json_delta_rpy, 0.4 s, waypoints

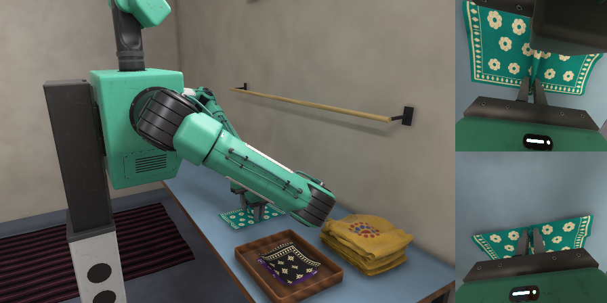R 470 -14 14, 0 12 -99, -100 0 0, 10. L 470 85 14, -1 -12 -99, -100 0 1, 11. Base. Camera -109 -902 637, 43 85 -31, 89 -46 -3

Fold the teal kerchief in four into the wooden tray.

{"right": {"position": {"x": 0.4, "y": -0.3, "z": -1.8}, "rotation": {"roll": -0.1, "pitch": 0.1, "yaw": 0.0}, "grip": 0.03}, "left": {"position": {"x": -0.2, "y": 0.3, "z": -1.8}, "rotation": {"roll": 0.0, "pitch": 0.1, "yaw": 0.0}, "grip": 0.03}, "base": {"forward": 0.0, "left": 0.1, "turn_left": 0.0}}
